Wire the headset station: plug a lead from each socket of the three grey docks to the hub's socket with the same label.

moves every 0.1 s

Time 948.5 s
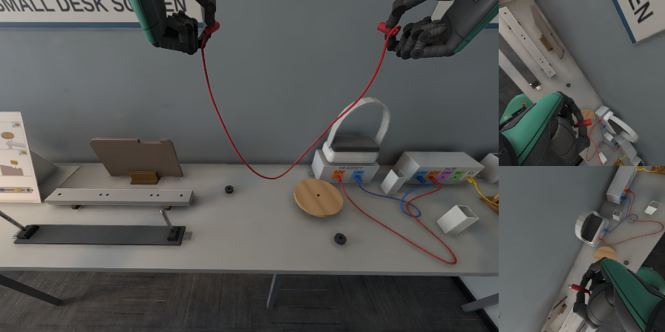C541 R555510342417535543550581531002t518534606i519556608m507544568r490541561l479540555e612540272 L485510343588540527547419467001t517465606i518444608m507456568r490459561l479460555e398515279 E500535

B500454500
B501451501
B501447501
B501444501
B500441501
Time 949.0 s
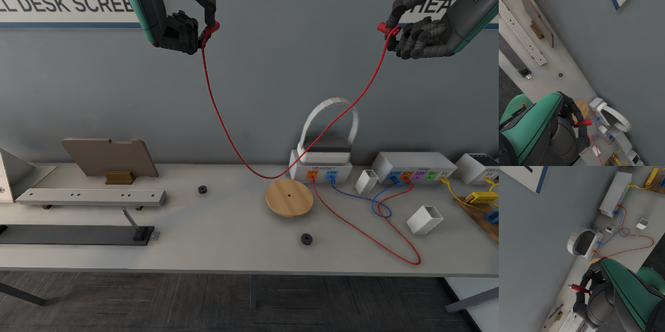C541 R555510342417535543550581531002t518534606i519556608m507544568r490541561l479540555e612540272 L485510343588540527547419467001t517465606i518444608m507456568r490459561l479460555e398515279 E500535

B500439501
B501436501
B501434501
B501433501
B500432501
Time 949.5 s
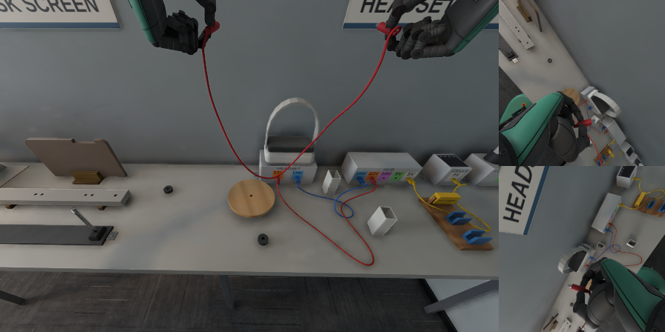C541 R555510342417535543550581531002t518534606i519556608m507544568r490541561l479540555e615540272 L485510343588540527547419467001t517465606i518444608m507456568r490459561l479460555e401515280 E500535

B501431501
B501430501
B501430501
B500430501
B500431501
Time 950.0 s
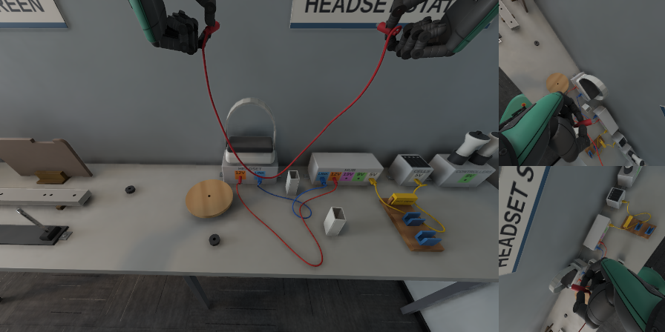C541 R555510342417535543550581531002t518534606i519556608m507544568r490541561l479540555e615540272 L485510343588540527548419467001t517465606i518444608m507456568r490459561l479460555e401515279 E500535

B501432501
B501434501
B501435501
B500437500
B501439500
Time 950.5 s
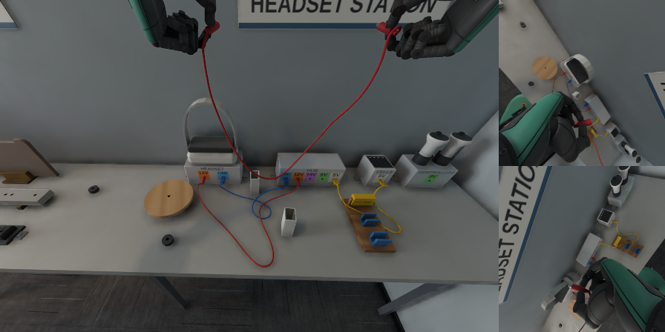C541 R555510342417535543550581531002t518534606i519556608m507544568r490541561l479540555e612540272 L485510343588540527548419467001t517465606i518444608m507456568r490459561l479460555e398515279 E500535

B501442501
B501444501
R498499500499500500500 B500447501
B500451500
R499499499 B500455501
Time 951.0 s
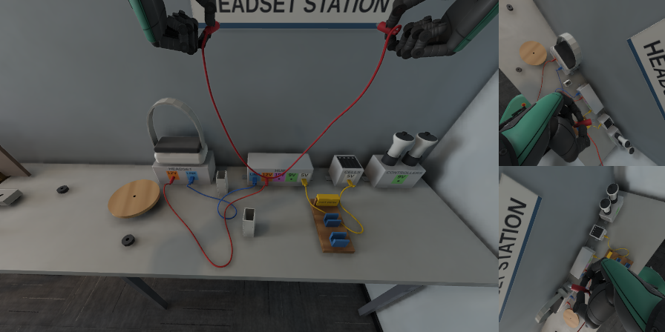C541 R555510342417535543550581530002t518534606i519556608m507544568r490541561l479540555e614540272 L485510343588540527548419467001t517465606i518444608m507456568r490459561l479460555e400515279 E500535

Ri500498499 B500459501
B501463501
B501467500
B500471500
B500476500
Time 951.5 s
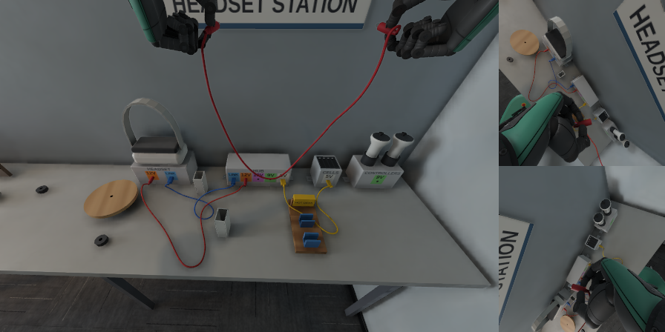C541 R555510342417535543550581530002t518534606i519557608m507544568r490541561l479540555e611540272 L485510343588540527548419467001t517465606i518444608m507456568r490459561l479460555e398515279 E500535

R499499499 B500481500
B500486500
B500490501
hold
hold
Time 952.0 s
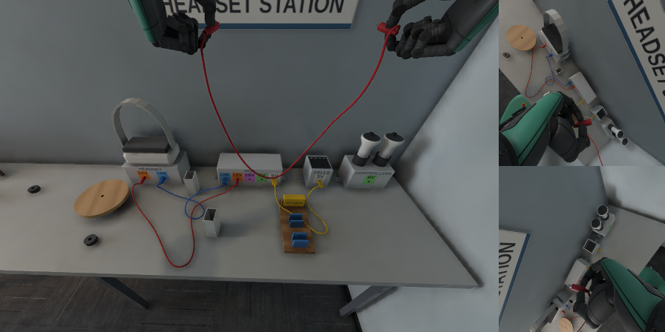C541 R555510342417535543550581530002t518534606i519557608m507544568r490541561l479540555e611540272 L485510343588540527548419467001t517465606i518444608m507456568r490459561l479460555e398515280 E500535

hold
hold
hold
hold
hold
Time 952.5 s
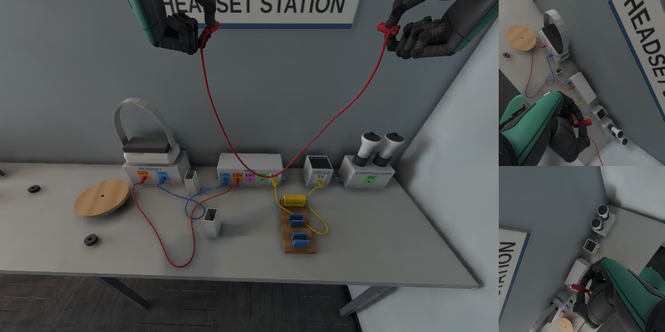C541 R555510342417535543550581530002t518534606i519557608m507544568r490541561l479540555e612540272 L485510343588540527548419467001t517465606i518444608m507456568r490459561l479460555e398515280 E500535

hold
hold
hold
hold
hold
hold
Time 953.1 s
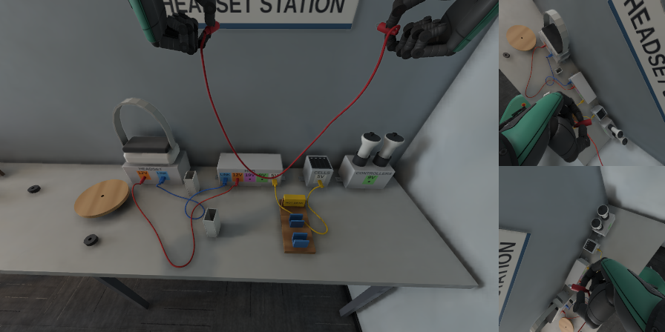C541 R555510342417535543550581530002t518534606i519557608m507544568r490541561l479540555e612540272 L485510343588540527548419467001t517465606i518444608m507456568r490459561l479460555e398515280 E500535

B499502499
B497510497
B494521494
B493529492
B493527492
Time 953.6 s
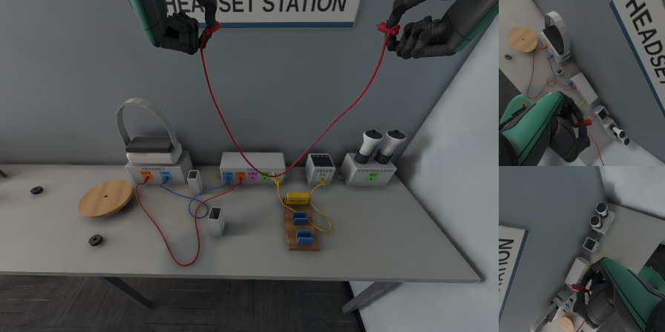C541 R555511342417535543550581530002t518534606i519557608m507544568r490541561l479540555e611540272 L485510343587541527548419467001t517465606i518444608m507456568r490459561l479460555e397515279 E500535

B496517495
hold
hold
hold
hold
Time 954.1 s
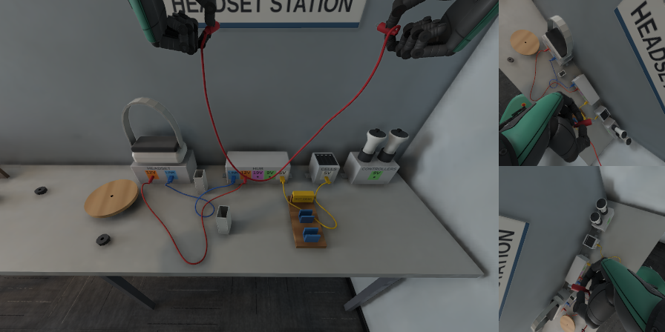C541 R555511342417535543550581530002t518534606i519557608m507544568r490541561l479540555e611540272 L485510343587541527548419467001t517465606i518444608m507456568r490459561l479460555e397515279 E500535

hold
hold
hold
hold
hold
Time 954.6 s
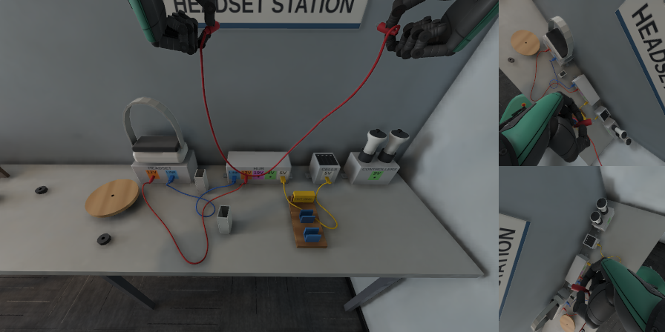C541 R555510342417535543550581530002t518534606i519557608m507544568r490541561l479540555e612540272 L485510343588540527547419467001t517465606i518444608m507456568r490459561l479460555e398515280 E500535

hold
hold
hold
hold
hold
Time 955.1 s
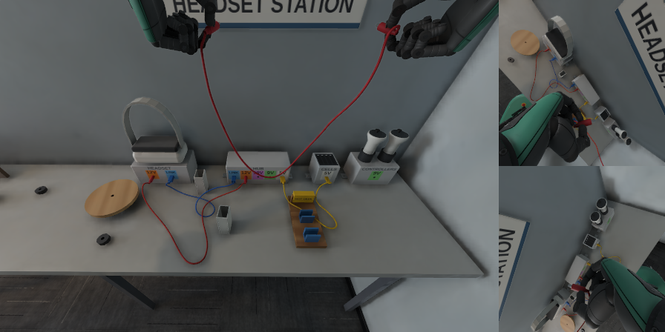C541 R555510342417535543550581530002t518534606i519557608m507544568r490541561l479540555e612540272 L485510343588540527548419467001t517465606i518444608m507456568r490459561l479460555e398515280 E500535

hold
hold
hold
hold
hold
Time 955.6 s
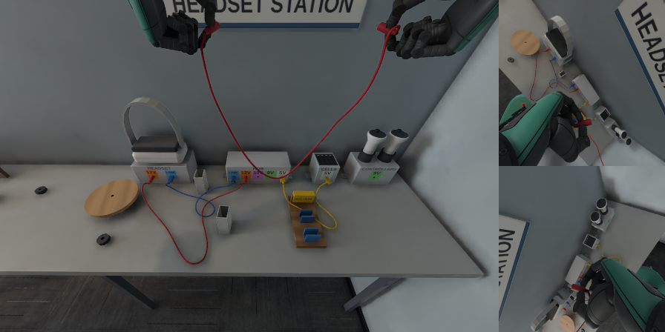C541 R555510342417535543550581530002t518534606i519557608m507544568r490541561l479540555e612540272 L485510343588540527548419467001t517465606i518444608m507456568r490459561l479460555e398515280 E500535

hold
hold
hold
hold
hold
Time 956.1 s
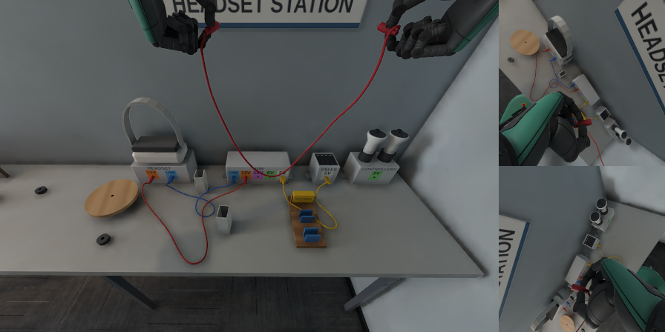C541 R555510342417535543550581530002t518534606i519557608m507544568r490541561l479540555e612540272 L485510343588540527548419467001t517465606i518444608m507456568r490459561l479460555e398515280 E500535

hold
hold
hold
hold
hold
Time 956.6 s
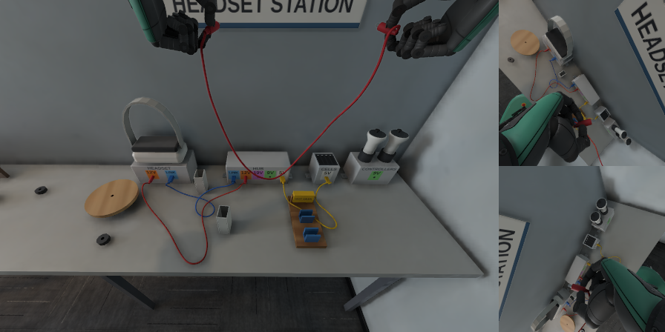C541 R555510342417535543550581530002t518534606i519557608m507544568r490541561l479540555e612540272 L485510343588540527548419467001t517465606i518444608m507456568r490459561l479460555e398515280 E500535

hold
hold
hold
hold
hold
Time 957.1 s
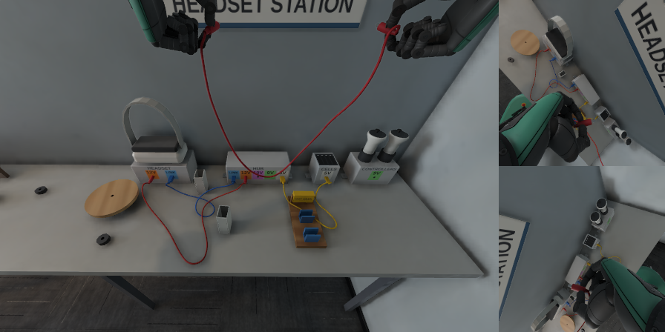C541 R555510342417535543550581530002t518534606i519557608m507544568r490541561l479540555e612540272 L485510343588540527548419467001t517465606i518444608m507456568r490459561l479460555e398515280 E500535

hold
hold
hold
R505502496e506497492 L503502496500501501500
R511505491499499499500e513496483 L508505492499503501500
R522509483498498498500e519497473 L516510484499506502500
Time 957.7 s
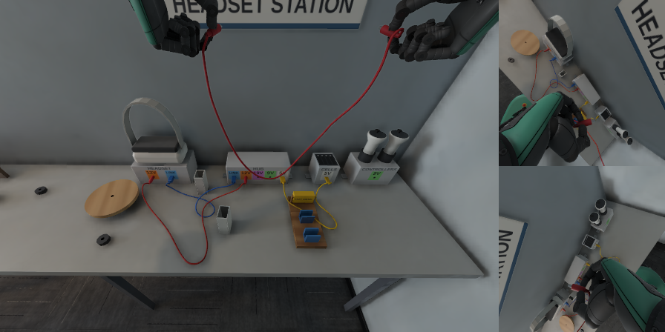C541 R556511341417536543550581530002t518534606i519557608m507544568r490541561l479540555e614539269 L487511341588541525548419466001t517465606i518444608m507456568r490459561l479460555e398515280 E500535

R532513476497497497500 L522514478498508503500
R537516472496497496500 L526515474498509504500
R539517471496497496500t500504498i500497499m500500499r500501499 L527517472498510505500
R539518471496496496500i500496499l500500499 L528518472498510505500
R539517471496496496500t501505497m500500498r499501498l500501498 L527518472498510504500
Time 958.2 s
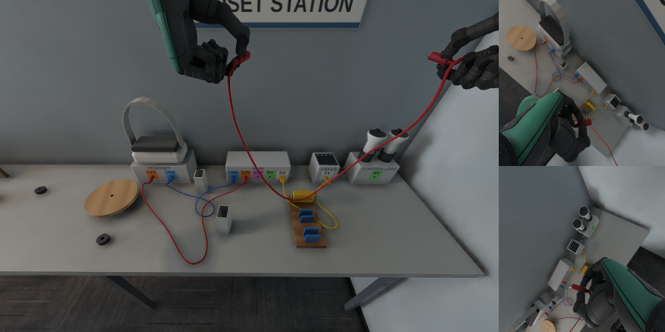C541 R574519328417543536554580528001t518534606i518557608m507544567r490542560l479540555e625538248 L499519328587547510547421461001t517465606i518444608m507456568r490459561l479460555e401516283 E500535

R538517470496497496500i501495498m500500497r499501497 L527517472498510504500
R538517470496497496500t501505498l500501498 L527518473498510504500
R538517470497497496500t500504499e496461434 L527518473498510505500e514497510
R538518472497497496500t500503499i501497498e492473448 L526519474498510504500e516497509
R533522476497497497500m500500501 L523522477498509504500
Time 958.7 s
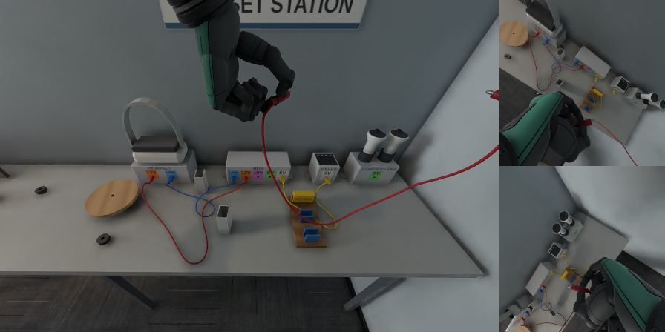C541 R592529313418550529557578527001t518535606i519557609m507544564r490543557l478541552e626523216 L513529314584554494546423456001t517465606i518444608m507456568r490459561l479460555e409516287 E500535

R527527481497498497500r500500501l500499501 L518527482498507503500
R517532487498499497500t500502499m500500502 L512532489499505502500
R509537492t500503498r500499501 L506537494
R503541496499499499500i500496498 L502541497
R501543498 L500543499
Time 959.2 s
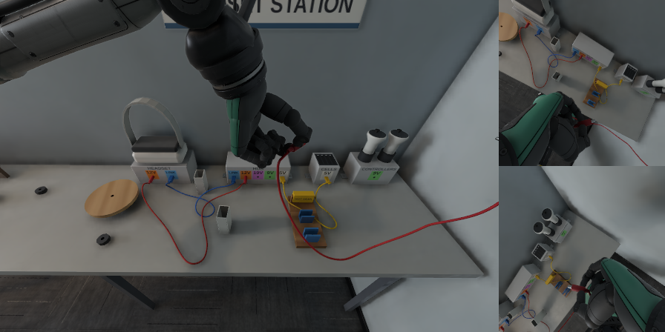C541 R600544307419553525559577526001t518535606i519557608m507544566r490542558l478540553e622519204 L518544308582556487545424454001t517465606i518444608m507456568r490459561l479460555e410522290 E500535

R501544499t501504499m500500499 L500543500e494516500
R501544500r500501499l501501499 L500543501
R501542502500502499500m500500498 L499542503500499500500
R501539506 L499540505500497500500
R502535512500504500500 L499535511500493500500
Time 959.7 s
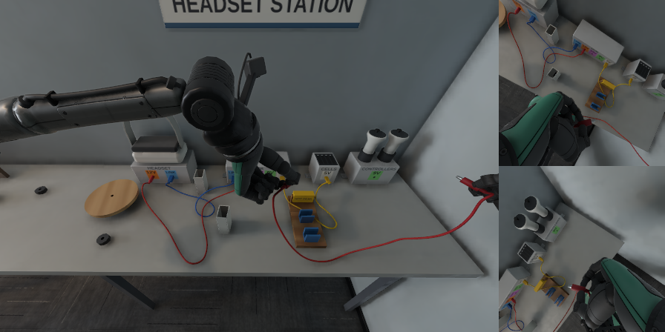C541 R601567307420554525559577525001t518535606i518557608m507544565r490542558l479541552e622519203 L518567309582556488545424454001t517465606i518444608m507456568r490459561l479460555e408531290 E500535

R503532518500505500500 L500531517500490500500
R505527524500507500500 L501526524500487500500
R506524529500508500500 L501523528500484500500e509505505
R506521533500509499500 L501521530500482501500
R506520533500510499500 L501519531500482501500e512511506
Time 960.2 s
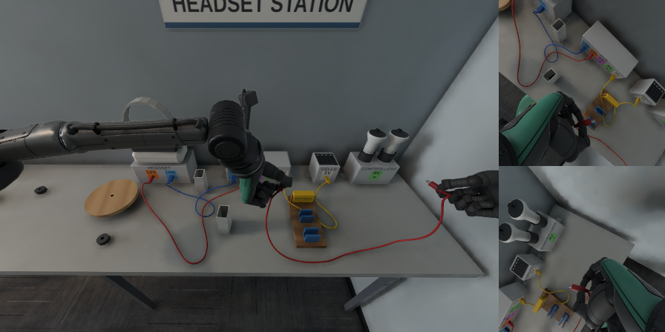C541 R604581320423554534561577519001t518535606i518557608m507544564r490542558l479541552e626524214 L519580321582556507555423466001t517465606i518444608m507456568r490459561l479460555e411535292 E500535

R505518531500509500500 L502517528500483500500e516540505
R505517528500508500500 L502516527501484499500e518564500
R505517528500508500500 L501518526501484500500e523573495
R506518531500509499500 L501517529501483500500e528565491
R506521532500509500500t501503499m500500501r500500501l500499501 L501520530500483500500e531554489
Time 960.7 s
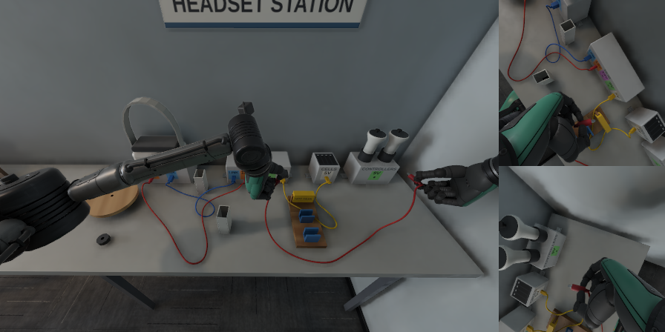C541 R607590336428554545563577509001t518535606i518557608m507544564r490542558l479541552e628533227 L519590337577556529562424483001t517465606i518444608m507456568r490459561l479460555e422561292 E500535

R506523531500509500500 L502523530500483499500e530543488
R507525529500508500500t500503499l500500501 L502526528501484500500e528534488
R507528526500507499500 L501528526501486500500e526527489
R507530524500506499500 L501530524501488500500e523522490
R506530522500505499500 L502531523501490500500e520517491
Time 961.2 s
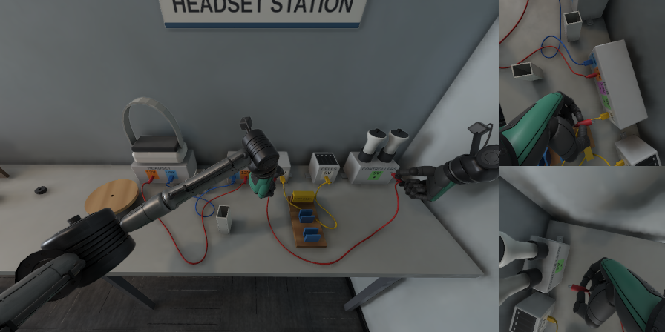C541 R610603351435554553564577501001t518534606i518557608m507544565r490542559l478541553e626544241 L519603351567556547565424499001t517465606i518444608m507456568r490459561l479460555e435578286 E500535

R505530518500504500500 L502531519500492500500e518515491
R504529514500503500500 L501529515500494500500e515512491
R503527510 L500526510
R501523506 L500523506501498500500
R500519503501501499500 L500520503
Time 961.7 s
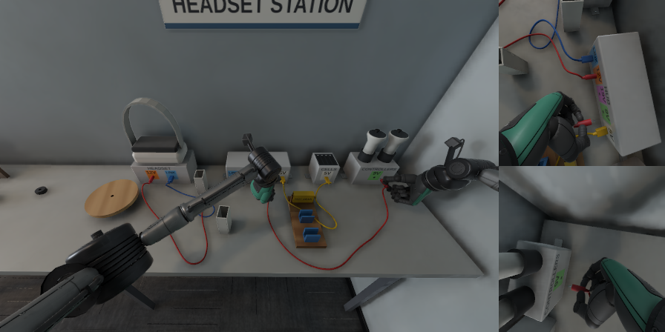C541 R612617358437554556564577498001t518534606i518557608m507544565r490542559l478541553e623552248 L520618358563557553565424505001t517465606i518444608m507456568r490459561l479460555e442583283 E500535

R500514501t501502499i501497498m500500501r500499500 L500514502
R500508501m500500502r500499501l501499501 L500507501
Rt500502499
L500500500
hold
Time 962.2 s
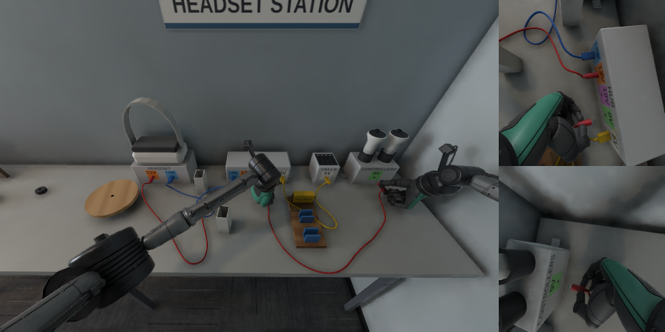C541 R612621358437554557564576499002t518534606i519557608m507544567r490541560l479540554e622554249 L520622359563556554565424505001t517465606i518444608m507456568r490459561l479460555e442584282 E500535

hold
hold
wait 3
R500500501
R500500504500501500500
R500501507500502500500
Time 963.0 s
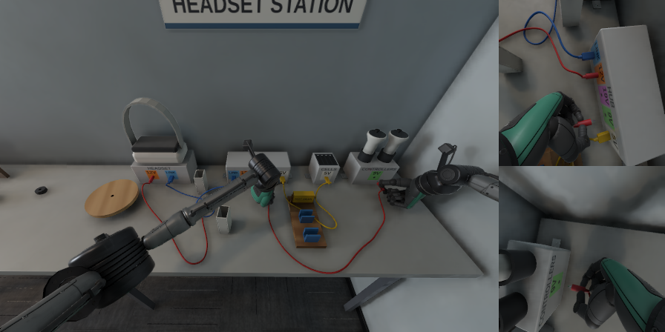C541 R612621359438554557564576498002t518534606i519557608m507544567r490541560l479540554e622554250 L520622359563556554565424505001t517465606i518444608m507456568r490459561l479460555e443584282 E500535

R500501510501502500500
R501501509501502500500
R500500506
R500500502
R500500500500501500500
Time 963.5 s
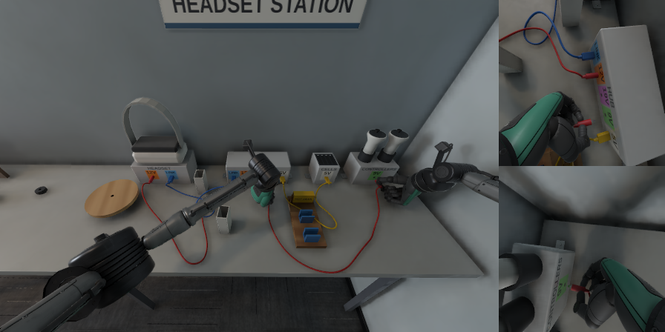C541 R613622363439553559564577497002t518534606i519557608m507544567r490541560l479540554e620556252 L520622359563556554565424505001t517465606i518444608m507456568r490459561l479460555e443584282 E500535

hold
R500500500
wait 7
R499500501
R499500503501501500500
R500500504
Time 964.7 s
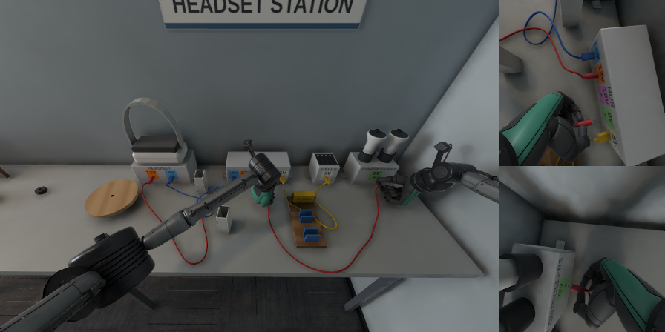C541 R613622363440553560564577497002t518534606i519557608m507544567r490541560l479540554e620556253 L520622359563556554565424505001t517465606i518444608m507456568r490459561l479460555e443584282 E500535

R500499505
R499499506
R499499506t501504498m500500501r500500501l500500501
R499499507t502506497i501495497r500501500l500501500
R498498508t502509496i501492496m500500498r500501498l500501499
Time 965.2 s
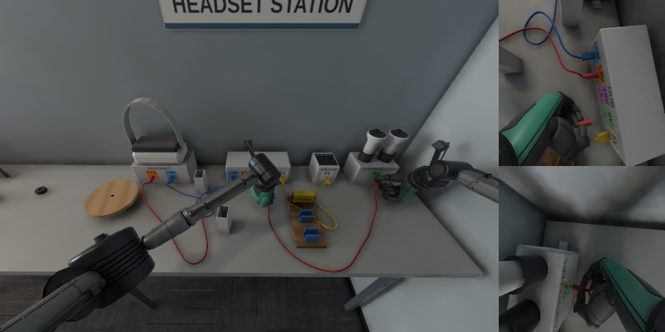C541 R613622366440553560564577497001t518535606i519557607m507544568r490542560l478540555e619557255 L520622359563556554565424505001t517465606i518444608m507456568r490459561l479460555e443584282 E500535

R497499509t502511495i501490495l500501498
R497498510t502512494i502489494m500500497r500501497l500501498
R497498510t503513494i503487493m500500497l500501498
R498499509t503514493i503485492m500501498
R498498509t504515492i503484490r500500499
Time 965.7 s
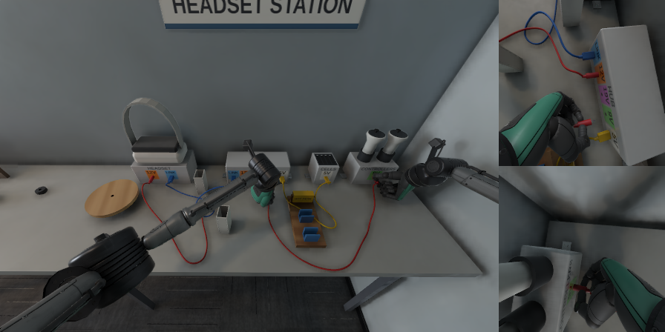C541 R612622368440553560564577496000t517536605i519557607m507545563r490543557l478542552e617558258 L520622359563556554565424505001t517465606i518444608m507456568r490459561l479460555e442584283 E500535

hold
hold
Rt503515492m500500499
hold
R497499508
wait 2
R497499507
R497499505
R497499502
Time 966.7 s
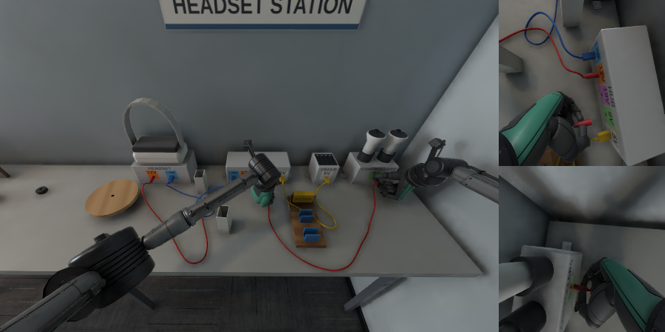C541 R612622368440553560564577496000t516536605i519557607m507545562r490543556l478542551e617558258 L520622359563556554565424505001t517465606i518444608m507456568r490459561l479460555e442584283 E500535

R497499500
R497499498
R497499498 L499500500
hold
hold
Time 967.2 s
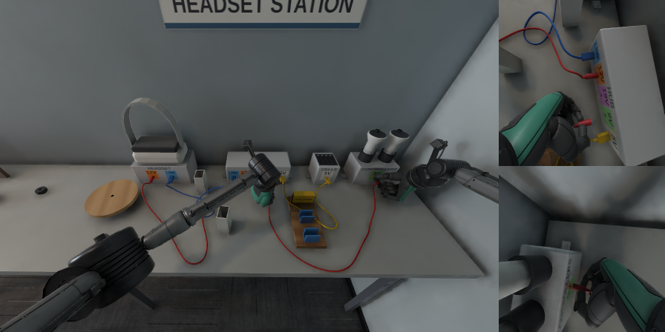C541 R612622367440553560564577497000t518536605i519557608m507545562r490543556l478542551e618557256 L520622359563556554565424505001t517465606i518444608m507456568r490459561l479460555e442584282 E500535

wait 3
Rt501508496i502491496
Rt499500500i500499500
Rt500499500i500501500
Rt500498500i499502500
Rt500497500i500502499
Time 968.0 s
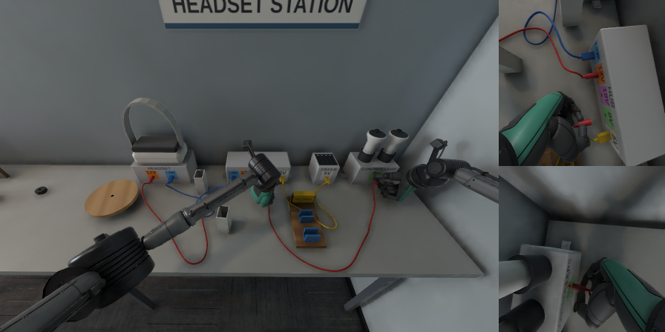C541 R612622367440553560564577497003t518535606i518559608m507545562r490543556l478542551e618557256 L520622359563556554565424505001t517465606i518444608m507456568r490459561l479460555e442584282 E500535

Rt500496501i500502499
Rt500494500i499507499m500499504r500499502l501498502
Rt500496500i499508500m500498507r500497504l500499503
Ri499506500m499499508r500498506l500498505
Ri500501501m499500506r500499504l500499503
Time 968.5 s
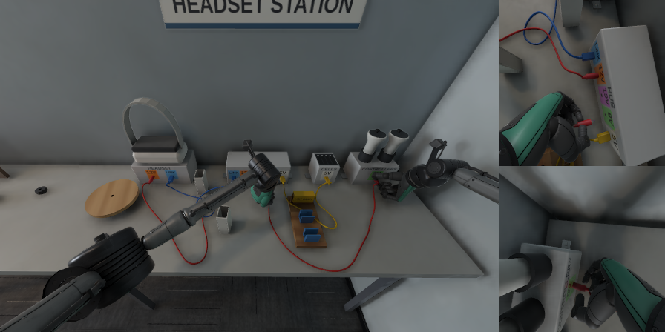C541 R612622367440553560564577497012t518528606i517567607m507543569r490540560l478540554e618557256 L520622359563556554565424505001t517465606i518444608m507456568r490459561l479460555e442584282 E500535

Rt500500501m500500505l500500502
Rr500500502l501500502
Rm500500502r500500502
R501500500m500500502r500500502
R503499498r500500502l500500502
